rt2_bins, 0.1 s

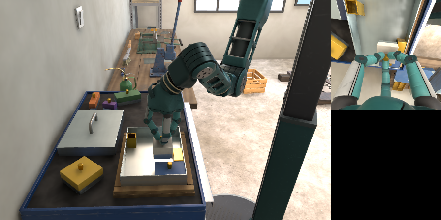R 219 424 1077, 5 5 -100, -100 -8 -6, 9, tips 0 -12 152, 12 7 152, -11 6 152. Base. Camera -39 927 1485, 39 -78 -49, -89 -45 0

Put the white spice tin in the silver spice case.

0 128 128 124 128 128 128 255 128 128 128 128 128 128 128 128 128 128 128 128
